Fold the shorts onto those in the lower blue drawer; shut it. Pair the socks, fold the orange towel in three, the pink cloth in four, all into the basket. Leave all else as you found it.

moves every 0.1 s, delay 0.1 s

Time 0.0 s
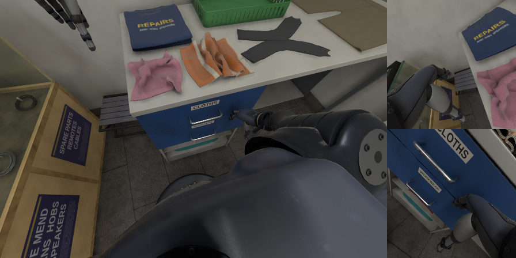C563 R553639330500600500451500587096t515488623i521606624m504606625r487607622l472604602e616586247 L431552354500600500549500413096t515512623i521394624m504394625r487393622l472396602e392530275 E470563

hold
E494490
E480465
E462433
E449410
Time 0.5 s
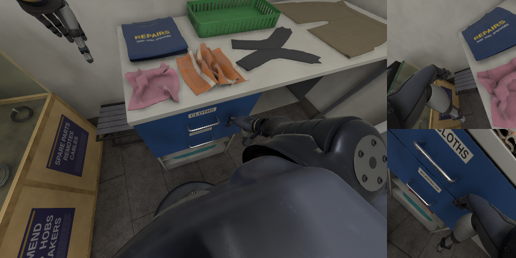C552 R544641331500600500443500582096t515488623i521606624m504606625r487607622l472604602e615588256 L420554344500600500557500418096t515512623i521394624m504394625r487393622l472396602e389532261 E465553

E446407
E456425
hold
hold
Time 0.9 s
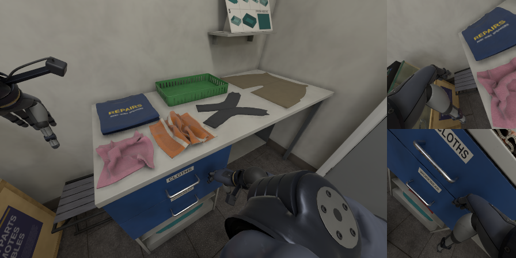C536 R527646334500600500430500571096t515488623i521606624m504606625r487607622l472604602e610592271 L403558325500600500570500429096t515512623i521394624m504394625r487393622l472396602e387536238 E455536

hold
hold
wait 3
E495498
E474490
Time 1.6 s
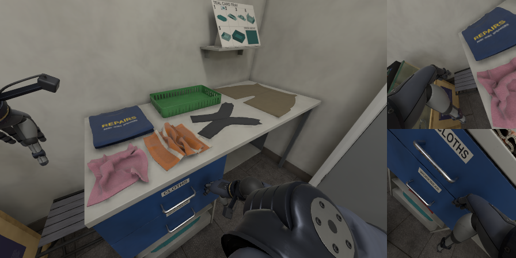C534 R526646334500600500429500570096t515488623i521606624m504606625r487607622l472604602e610592272 L402559323500600500571500430096t515512623i521394624m504394625r487393622l472396602e387537236 E454534

E443479
E411468
E390461
E386460
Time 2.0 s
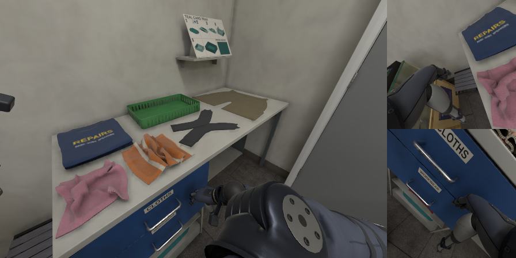C529 R499648336500600500413500549096t515488623i521606624m504606625r487607622l472604602e596594298 L382560294500600500587500450096t515512623i521394624m504394625r487393622l472396602e390538206 E439529

E400465
E431475
hold
hold
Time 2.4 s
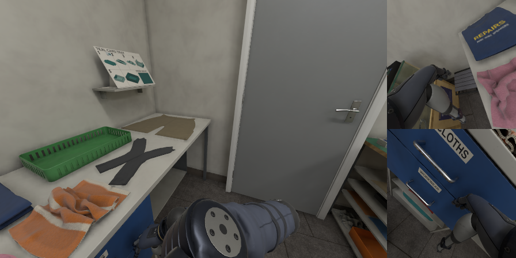C520 R457650325500600500400500510096t515488623i521606624m504606625r487607622l472604602e561597330 L367563239500600500600500490096t515512623i521394624m504394625r487393622l472396602e410541162 E415520

hold
hold
hold
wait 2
B500500494
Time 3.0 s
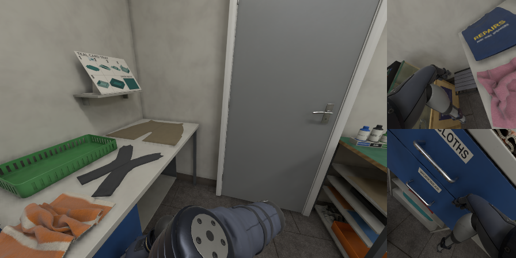C520 R455650324500600500400500508096t515488623i521606624m504606625r487607622l472604602e559597331 L367563237500600500600500492096t515512623i521394624m504394625r487393622l472396602e411541160 E414520

B500500479
L500500501 B500500461
R501500501 B500500448
L501500502 B500500445
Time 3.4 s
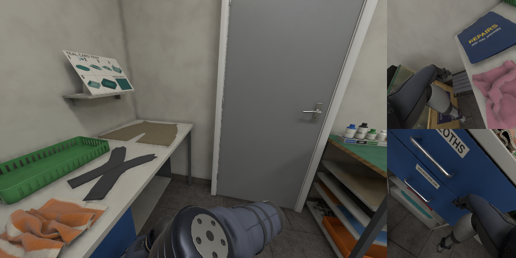C520 R455650324500600500400500508096t515488623i521606624m504606625r487607622l472604602e561597331 L367563237500600500600500492096t515512623i521394624m504394625r487393622l472396602e410541163 E414520

B500500451
B500500466
B500500485
R499500499 L499500498
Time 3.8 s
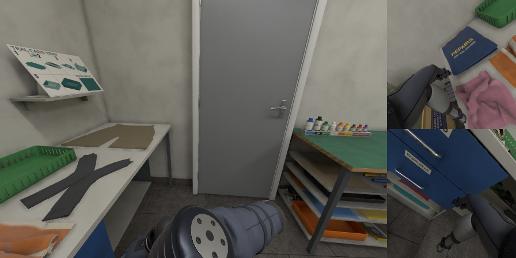C520 R455650324500600500400500508096t515488623i521606624m504606625r487607622l472604602e559597331 L367563237500600500600500492096t515512623i521394624m504394625r487393622l472396602e411541161 E414520

hold
L500500499
hold
hold
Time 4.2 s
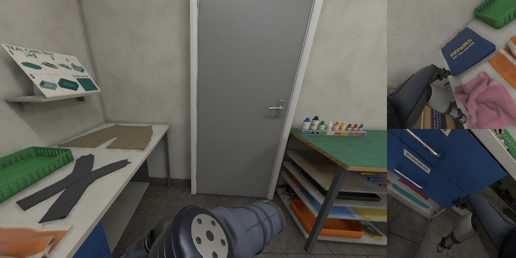C520 R455651324500600500400500508096t515488623i521606624m504606625r487607622l472604602e559597331 L367563237500600500600500492096t515512623i521394624m504394625r487393622l472396602e411541160 E414520

hold
Rt504502501i500502499
Rt531521502i501510496m500507499r500502499
Rt555551491i503526485m500518496r499512496l498504498
Rt553577470i505533477m500531489r497520491l494509493
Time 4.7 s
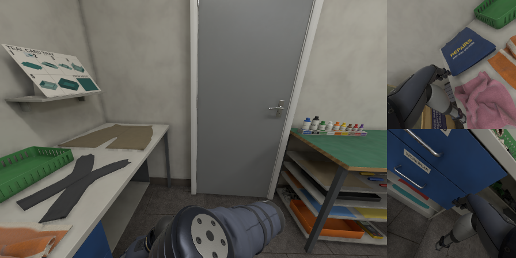C520 R455650324500600500400500508096t536500625i522611622m504611625r487608621l472605602e559597331 L367563237500600500600500492096t515512623i521394624m504394625r487393622l472396602e411541160 E414520

Rt517586455i504527478m500531485r496531480l491515487
Rt488565462i503517483m501522486l491515485
Rt480535478i501506493m501512490r498513489
Rt490511493i500498502m500507493r499502498l497503496
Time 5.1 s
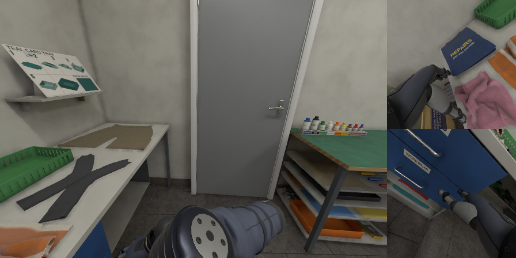C520 R455650324500600500400500508035t568595579i526643598m504647609r483641602l463618591e559597331 L367563237500600500600500492096t515512623i521394624m504394625r487393622l472396602e411541160 E414520

Rt495503499i499483512m500496503r500496503l498503497
Rt500499501i498462513m500471514r501481512l500494504
Rt502496503i498452505m500447512r503458512l504476510
Rt504495504i498460493m500448499r503451502l506458505
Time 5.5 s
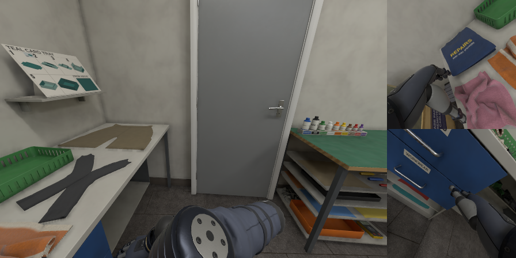C520 R455650324500600500400500508005t560600576i524611614m504629617r484628610l462615594e559597331 L367563237500600500600500492096t515512623i521394624m504394625r487393622l472396602e411541160 E414520

Rm500467492r502461493l505461495
Rr501482494
Ri500498498r500492496
Rl501497497
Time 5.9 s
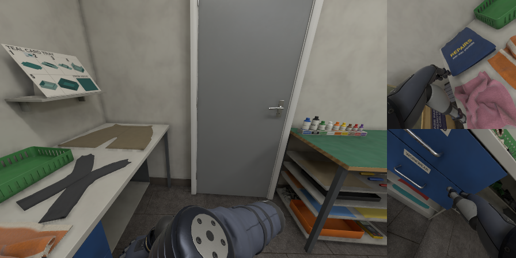C520 R455650324500600500400500508000t564596580i523581606m505585612r487581607l467571593e559597331 L367563237500600500600500492096t515512623i521394624m504394625r487393622l472396602e411541160 E414520

R500502497500500501500e503504493
R500505492500500504500m500499500l500498499e507513477
R499509486501500508500l500499500e512517464
R498513481501500511500e514514458
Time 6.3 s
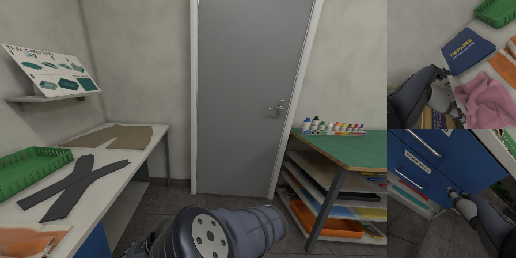C520 R455652322496600500400496508000t564596580i523580605m505584611r486578605l468569591e562602322 L367563237500600500600500492096t515512623i521394624m504394625r487393622l472396602e411541160 E414520

R498517477501500513500e514510456
R496519474501500515500e512508455
R495519472501501515500e509506460
R493519472501501515500
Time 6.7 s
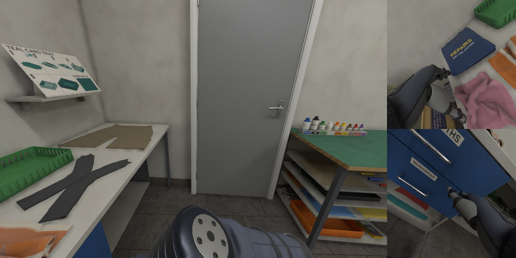C520 R453660311475597502404475508000t564596580i523580605m505584612r486578605l468569591e567605303 L367563237500600500600500492096t515512623i521394624m504394625r487393622l472396602e411541160 E414520

R492519472501500516500
R491519473501500516500
R490519473501500516500
R489519473501500516500
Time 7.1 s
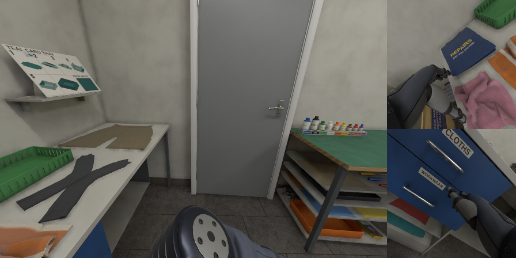C520 R447669298450587505414450508000t564596580i523580605m505584612r486578605l468569591e565610289 L367563237500600500600500492096t515512623i521394624m504394625r487393622l472396602e411541160 E414520

R489518474501500515500
R488518474501500515500
R485518474501500516500
R482518474500500516500e476523494
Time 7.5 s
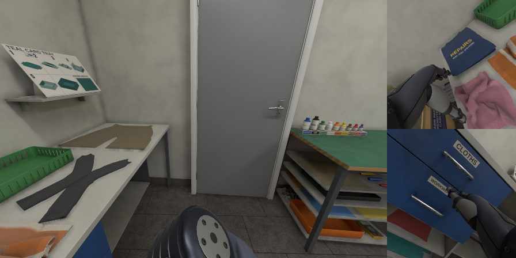C520 R442676287434574507426433507000t564596580i523580605m505584612r486578605l468569591e558617281 L367563237500600500600500492096t515512623i521394624m504394625r487393622l472396602e411541160 E414520

R480517475500500515500e472525501
R477517476501500515500e467526502
R476516477502499515500e463527503
R476515479501499514500e461524501
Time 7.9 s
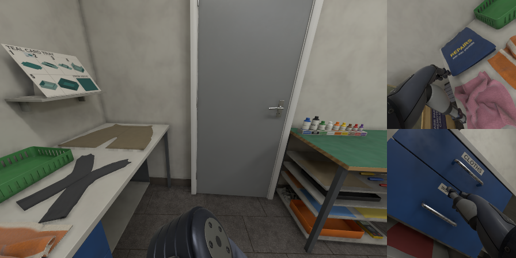C520 R431683276418556508444417506000t564596580i523580605m505584612r486578605l468569591e544629282 L367563237500600500600500492096t515512623i521394624m504394625r487393622l472396602e411541160 E414520

R479513483501500511500e463520499
R483509487501500509500e468515501
R489506491500500506500e478510504
R495503496e490504503
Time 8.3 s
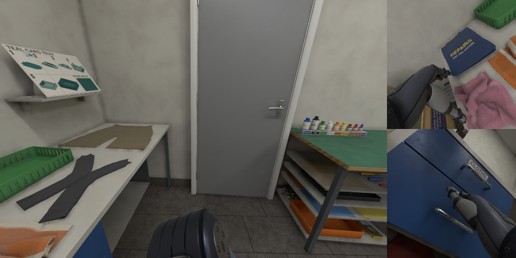C520 R423687269409541508459409504000t564596580i523580605m505584612r486578605l468569591e530636282 L367563237500600500600500492096t515512623i521394624m504394625r487393622l472396602e412541160 E414520

hold
hold
hold
R499500501
R497500501
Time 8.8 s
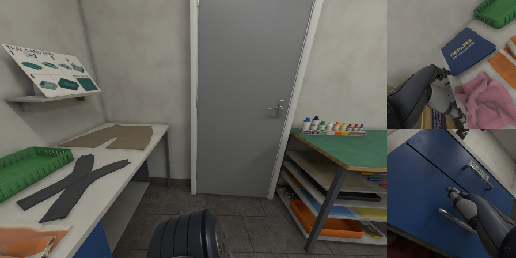C520 R422688269409541508459409504000t564596580i523580605m505584612r486578605l468569591e529636283 L367563237500600500600500492096t515512623i521394624m504394625r487393622l472396602e411541160 E414520

R495500501
R494501501
R494501501501500500500
R495501500
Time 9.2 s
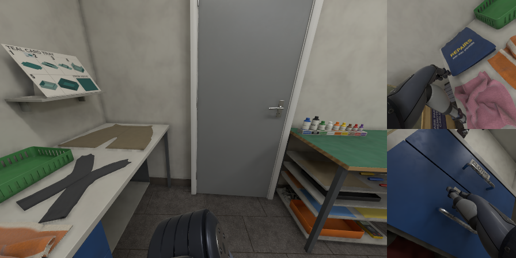C520 R420688269409541508459409504000t564596580i523580605m505584612r486578605l468569591e527637283 L367563237500600500600500492096t515512623i521394624m504394625r487393622l472396602e411541160 E414520

R495501500
R495502500
R495503501
R495502501
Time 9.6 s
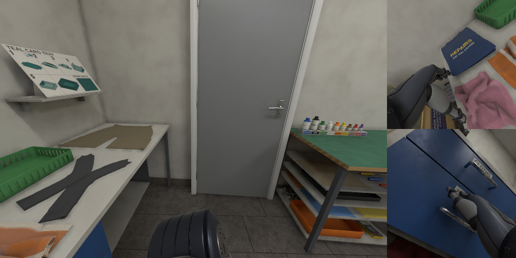C520 R417689269409541509459409503000t564596580i523580605m505584612r486578605l468569591e525638283 L367563237500600500600500492096t515512623i521394624m504394625r487393622l472396602e411541160 E414520

R496503501
R497504500
R498505500
R498505500
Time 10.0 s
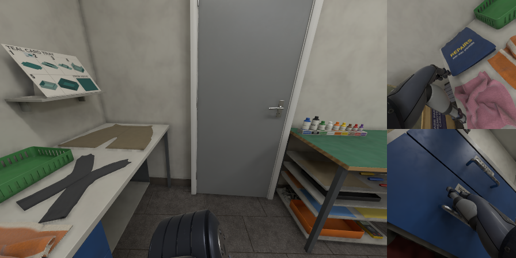C520 R416690270409541509460409503000t564596580i523580605m505584612r486578605l468569591e523638283 L367563237500600500600500492096t515512623i521394624m504394625r487393622l472396602e411541160 E414520

R499506500
R499507500
R500508500
R500509500499499499500l500496499
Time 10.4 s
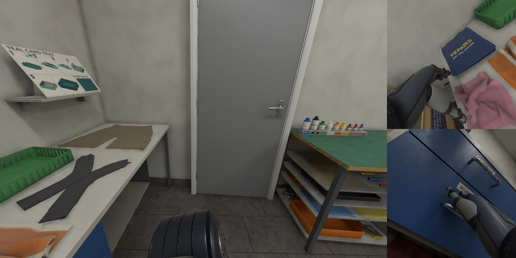C520 R415692270409540509460408502000t564596580i523580605m505584612r486578605l468573591e520639283 L367563237500600500600500492096t515512623i521394624m504394625r487393622l472396602e411541161 E414520

R500510500l500494499
R500499500499500499500
hold
Rl501493500
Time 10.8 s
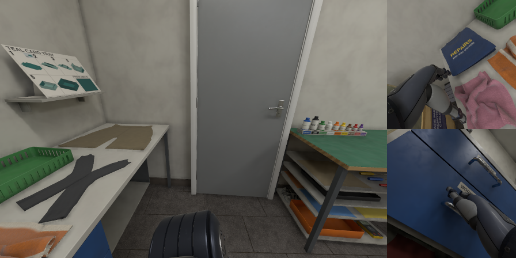C520 R415691270409541509459409502000t564596580i523580605m505584612r486578605l468571591e521639283 L367563237500600500600500492096t515512623i521394624m504394625r487393622l472396602e411541160 E414520

Rl501493500
hold
Rl501494499
R502503500498499500500
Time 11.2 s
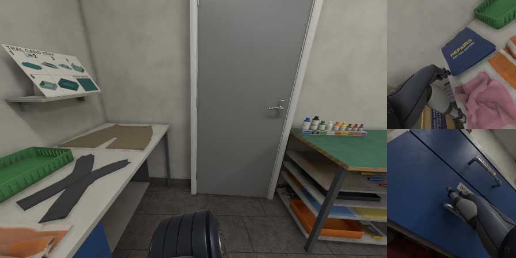C520 R415691270409540509460409502000t564596580i523580605m505584612r486578605l468569592e521639283 L367563237500600500600500492096t515512623i521394624m504394625r487393622l472396602e411541160 E414520

R502503500498498502500
R501502500498496503500
R501502501498495504500l500494498
R501501501497494506500
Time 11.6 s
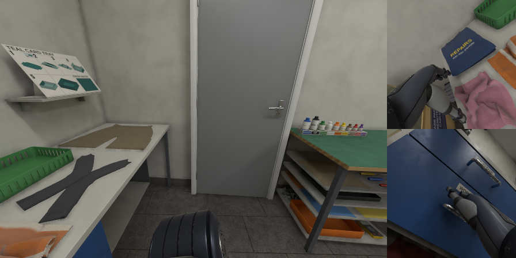C520 R415690270407537505463407501000t564596580i523580605m505584612r486578605l469568591e520639286 L367563237500600500600500492096t515512623i521394624m504394625r487393622l472396602e411541160 E414520

R501501501497493507500
R501501502498493507500l500496499
R500501503498493507500
R500501503498493507500l499498500
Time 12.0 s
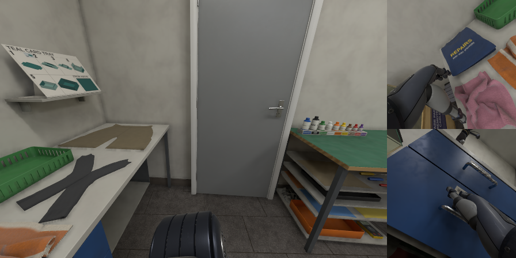C520 R415689270404526494474403499000t564596580i523580605m505584612r486578605l469566590e514640290 L367563237500600500600500492096t515512623i521394624m504394625r487393622l472396602e411541161 E414520

R499502503498493507500
R498503502498494505500
R497505501498496503500l499499500
R497506500l499499500
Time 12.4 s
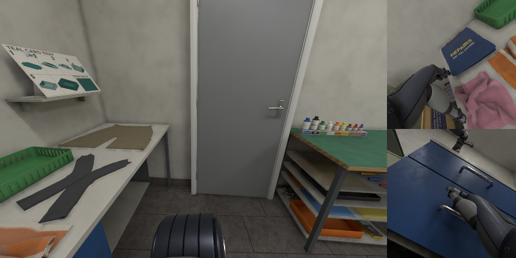C520 R414690270403518485482402498000t564596580i523580605m505584612r486578605l468567591e506641292 L367563237500600500600500492096t515512623i521394624m504394625r487393622l472396602e411541160 E414520

R498506500499499501500
R499505500l499500500
R500505500
R500506500
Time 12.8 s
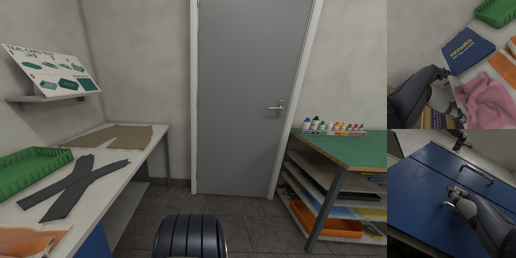C520 R413692270403517484483402499000t564596580i523580605m505584612r486578605l467567591e501642291 L367563237500600500600500492096t515512623i521394624m504394625r487393622l472396602e411541160 E414520

R500505500l500501500
R500505499
R500506500
R500507500l501499499
